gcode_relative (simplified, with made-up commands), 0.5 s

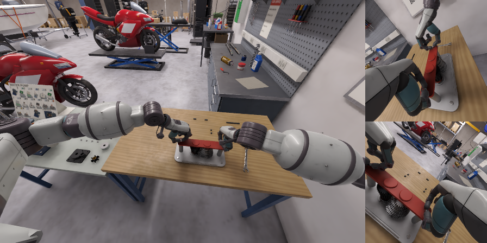R 568 -160 112, 0 -1 -100, 99 16 0, 0, tips 22 43 133, 30 70 137, 9 55 79. L 569 71 113, 1 -1 -100, -48 88 -1, 0, tips 23 -43 134, 27 -70 136, 9 -56 79. Base. Camera 155 10 671, 71 9 -70, 12 -99 0

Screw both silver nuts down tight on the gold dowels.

T1 G91 G1 X-0.2 Y-0.4 Z0.0 A0.2 B-0.4 C-7.2 S0.3
T1 M100 (thumb) 1.0 0.5 0.0
T1 M100 (index) 0.0 -0.9 -0.9
T2 G91 G1 X0.5 Y-0.4 Z0.2 A0.1 B0.0 C-7.4 S0.0
